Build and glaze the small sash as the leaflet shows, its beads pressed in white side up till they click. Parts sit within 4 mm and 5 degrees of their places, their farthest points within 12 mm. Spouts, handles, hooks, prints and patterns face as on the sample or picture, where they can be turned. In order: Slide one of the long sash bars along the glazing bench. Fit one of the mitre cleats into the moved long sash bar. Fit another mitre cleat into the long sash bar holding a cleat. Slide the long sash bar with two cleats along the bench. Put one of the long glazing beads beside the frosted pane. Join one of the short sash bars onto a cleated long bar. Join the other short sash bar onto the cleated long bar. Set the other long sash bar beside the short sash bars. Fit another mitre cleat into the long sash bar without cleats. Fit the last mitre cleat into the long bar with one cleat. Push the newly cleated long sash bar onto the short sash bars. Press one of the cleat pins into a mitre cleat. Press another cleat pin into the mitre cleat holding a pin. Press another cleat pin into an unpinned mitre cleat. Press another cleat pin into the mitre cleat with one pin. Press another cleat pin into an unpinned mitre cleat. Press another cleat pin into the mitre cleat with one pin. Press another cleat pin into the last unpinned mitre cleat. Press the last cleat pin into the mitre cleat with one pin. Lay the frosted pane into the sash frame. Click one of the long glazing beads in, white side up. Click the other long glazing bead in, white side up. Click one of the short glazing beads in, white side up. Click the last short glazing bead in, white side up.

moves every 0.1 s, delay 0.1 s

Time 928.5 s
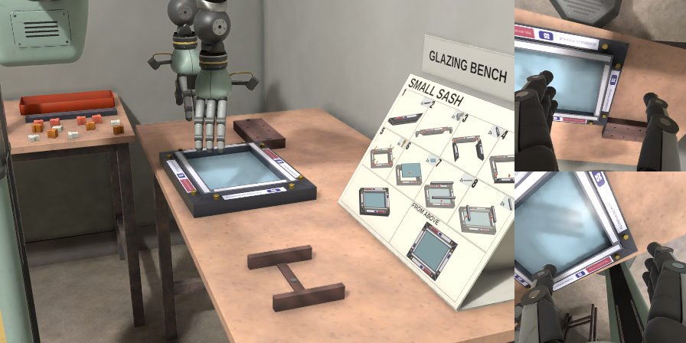C521 R478601570500600500489500401123t500429645i523570647m500569647r477569647e501497510 L454599622499600502464498593123t500571646i523431647m500431647r477431647e436496684

R532520531501486500500t500508500i500496500m500496500r500495500 L496508500503535500500t500491499i500504499m500503499r500504499e508500492
R531519529501486499500i500497500m500497500r500496500 L496508500503536500500i500504500m500503500r500504500e508502492
R531520529501486499500t500499500i500497500m500497500 L495508499504537500500t500501499i500503500m500503500e508503494
R530520529501487499500t500500499 L495508499503537499500t500501500e505504496
R529518528501487499500t500502499 L495508500503536499500i500501500m500501500r500501500e503504498
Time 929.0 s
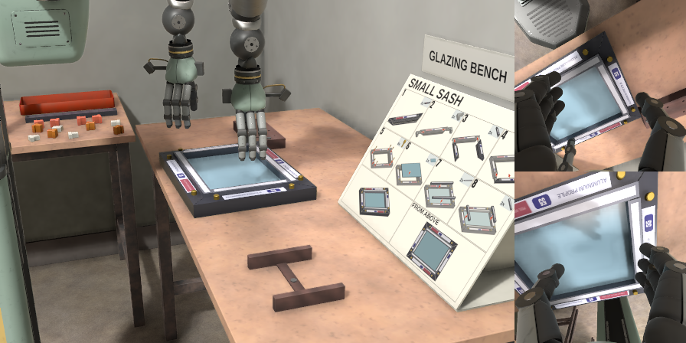C521 R496612587500600500516500401104t500438646i523560647m500560647r477559647e500504524 L452604623502600508530492595103t500561645i523440647m500440647r477440647e441497680

R524515523500489500500t500504500r500497500 L496508500503536498500t500496501i500503500m500502500r500504500e502505499
R519512518500492500500t500500499r500499500 L495508500503537498500t500499500i500501500m500501500r500501500e500506501
R512508512501494499500t500501500 L495508500502536498500t500498500i500501500r500501500e495507506
R507504507501496499500t500507501i500497500m500497500r500497500 L495508500502536497500i500499500r500499500e492508509
R503501502t500501500i500501500m500501500r500501500 L495507499501536497500
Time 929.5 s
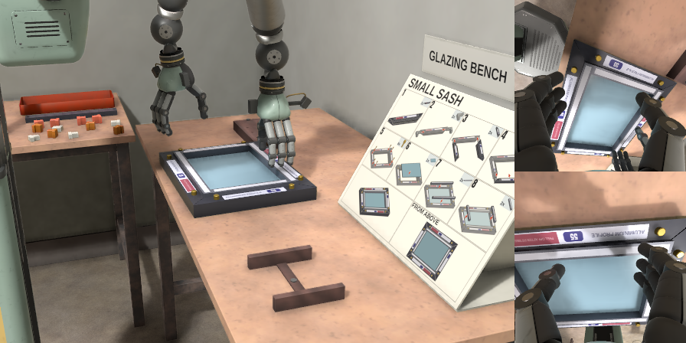C521 R508620599500600500534500406101t500440645i523559647m500559647r477557647e496509537 L451609623512599508583486554101t500561645i523443646m500442647r477443647e441499680

Rt500499500i500500499m500500499 L495508500501537497500
L496509500500537497500e471523527
L496508500500537497500e466523528
R499499500 L495508501500537497500e464517524
L496508501499537497500
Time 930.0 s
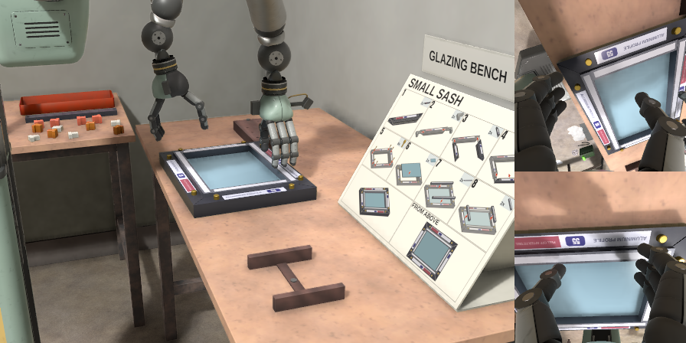C521 R509621599500600500535500406099t500441645i523558646m500558646r477558647e496509538 L449613624520598497597480489100t500560645i523442647m500442647r477443647e430508691

L496508500498538497500e457516522
L496508500498538497500e461515518
L496508500498536497500e471509512
L497507500498534497500e480503508
L498505499498528498500
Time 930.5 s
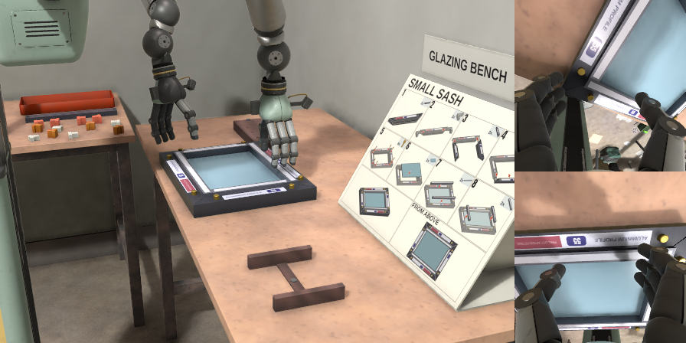C521 R509621600500600500535500406100t500441645i523558646m500558646r477558647e496509538 L447619624517596480562473427100t500560645i523442647m500442647r477443647e409515701

L499503499498520499500
L498503499499516499500
L498502500499513499500
L498501499499508500500
hold
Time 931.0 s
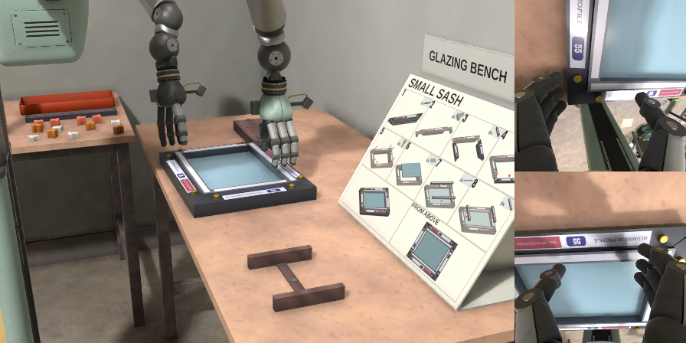C521 R509621600500600500535500406100t500441645i523558646m500558646r477558647e496509538 L446621624511595472535470411100t500560645i523442647m500442647r477443647e407515702

hold
L500499499
R500500498 L500500499
R501504497500501500500 L499506500
R502509496500503499500 L498512500
R503510496501503499500 L498515499500501499500
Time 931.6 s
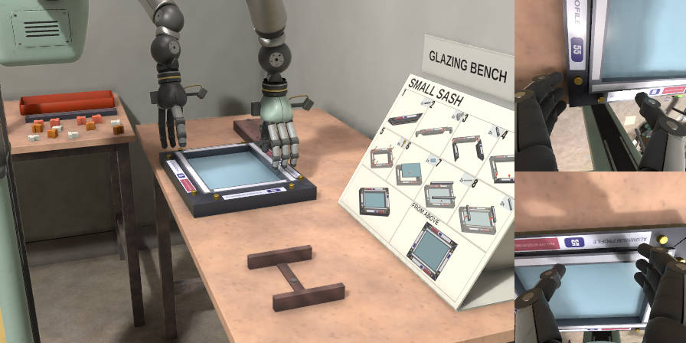C521 R510622599500600500534500406100t500441645i523558646m500558646r477558647e496510538 L446623625510595472533470411100t500560645i523442647m500442647r477443647e407516702

R502508497501502499500 L499515499
R501504497 L499510498500501500500
R500502498500501500500m500500501
L500499498
L500499498
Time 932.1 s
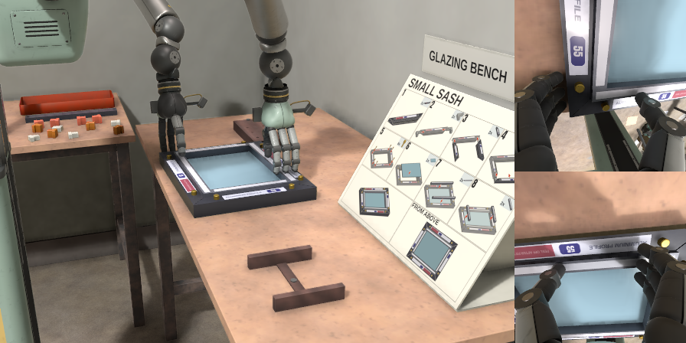C521 R511625598501600501531500405100t500440645i523558646m500558646r477558647e496512537 L445628624510595471532470410100t500560645i523442647m500442647r477443647e408519701

R499502498
hold
hold
L500499497
L501499495
L501499494
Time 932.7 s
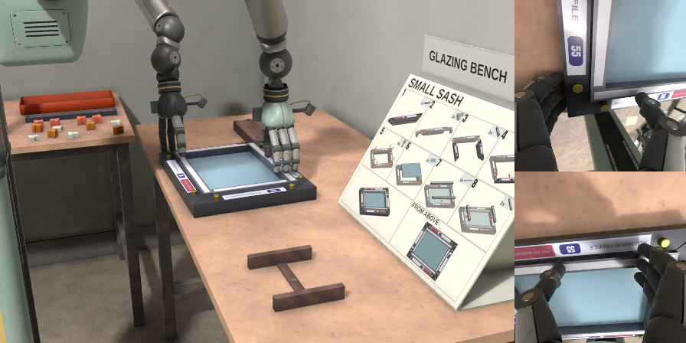C521 R511625599501600500531500405100t500440645i523558646m500558646r477558647e496512538 L446628624510595471532470410100t500560645i523442647m500442647r477442647e409519701

L502499494
hold
hold
hold
L498499501
R499501497t500498500i500502501m500502501r500502500 L498497504i500501500
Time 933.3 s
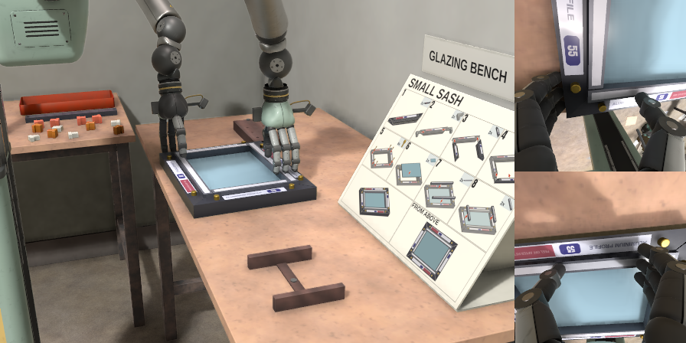C521 R511625599501600500531500405100t500440645i523558646m500558647r477558647e496512538 L446628622510595472532470410100t500560645i523441646m500442646r477442647e411520700

R496495491500504500500t500494500i500505501m500506501r500505500 L500487504501498500500e496491503
R492486483500508500500t500491499i500508500m500511500r500508500 L504476502502494500500t500502500i500499500m500498500r500498500e501485501
R487473475501513500500t500490500i500510500m500511500r500510500 L514467500504484502500t500505500i500495500m500495500r500495500e513480497
R484463467501518500500t500489500m500509499 L523463501507474504500t500509500i500491500m500491500r500492500e529476489
R482461464500520501500t500493501i500507500m500506500r500507500 L529466502509469506500t500510500i500489500m500490500r500490500
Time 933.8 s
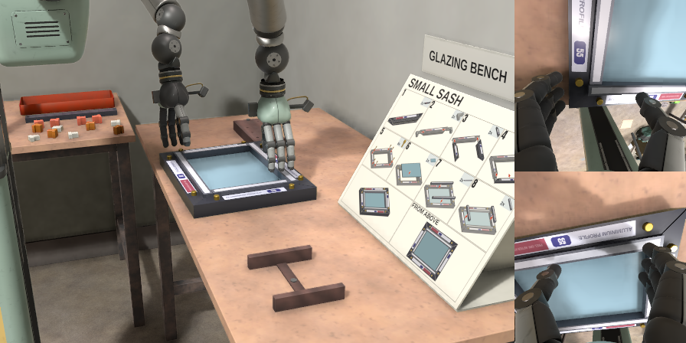C521 R508619592501600500519500402118t500433645i523566647m500568647r477566647e499508530 L449619624512596475542472414103t500561645i523440646m500440647r477440647e411514701

R483463465500519501500t500496500i500504500m500503500r500505500e504479463 L531471503508467507500t500511500i500493501m500490500r500493501
R485466470500516501500t500498500e501479470 L533473504507466507500i500494500r500493500
R487474476499513501500i500501500 L530475505506468508500i500496500m500496500
R490481484499510501500 L527478504505471508500
R494489490499506501500 L521482503503476506500r500499500
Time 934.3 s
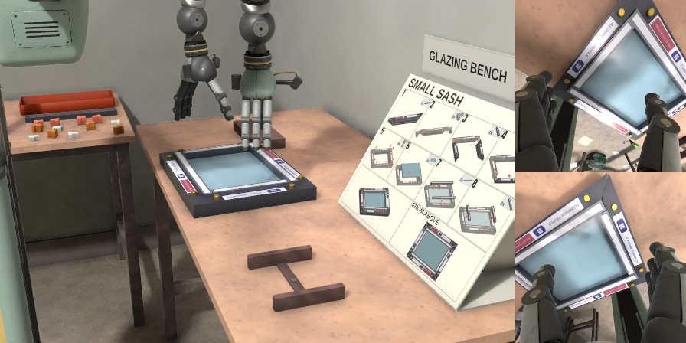C521 R499600576501600501487501401126t500424645i523574647m500574647r477574647e501497510 L466603627508600495587491452126t500575645i523427647m500427646r477427647e430501690

R497495495 L515487502502483504500e513487487
R498498498 L508492501501490503500e509488490
L503496500
hold
hold
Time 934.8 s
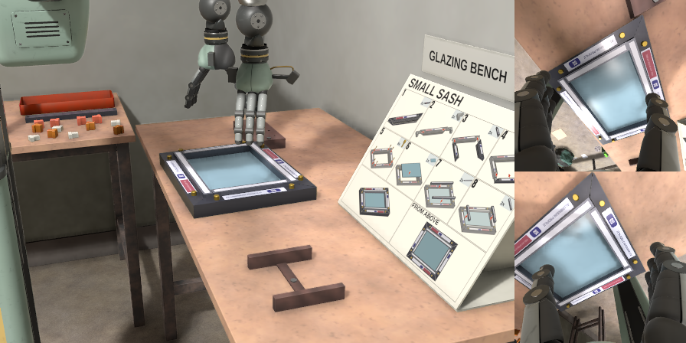C521 R498597573500600500481500402126t500424645i523574646m500574647r477574647e500496507 L473597628500600500597500477126t500575645i523426646m500426646r477426647e436495684

hold
hold
hold
hold
hold
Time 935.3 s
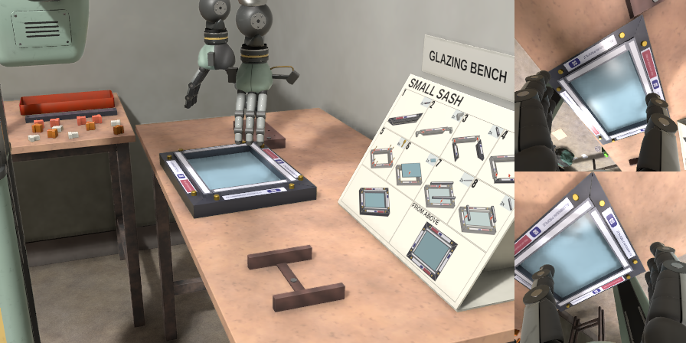C521 R498597573500600500482500402126t500424645i523574646m500574647r477574647e500496507 L473597628500600500597500477126t500575645i523426646m500426646r477426647e436495684

hold
hold
hold
hold
hold
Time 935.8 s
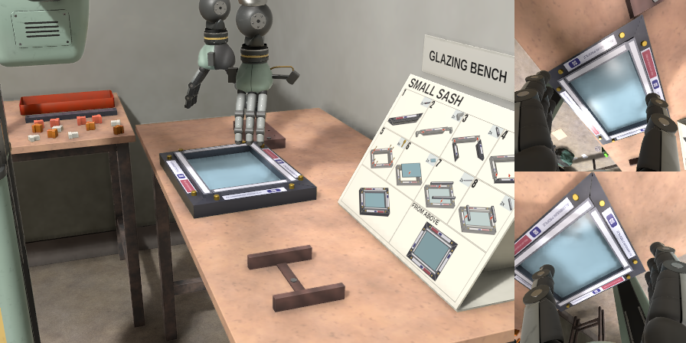C521 R498597573500600500482500402126t500424645i523574646m500574647r477574647e500496507 L473597628500600500597500477126t500575645i523426646m500426646r477426647e436495684

done
